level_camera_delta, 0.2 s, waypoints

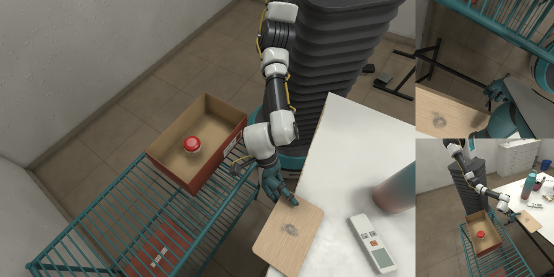R 166 679 195, 59 34 -73, -22 94 27, 78, tips 15 1 125, 21 93 125, 4 94 126, -12 92 121, -28 94 107. Camera 728, -8 84 53, 100 10 0

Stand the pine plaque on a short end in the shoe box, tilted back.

R489495494489507491498t500499500i500495500m500497500r500494500l500497502
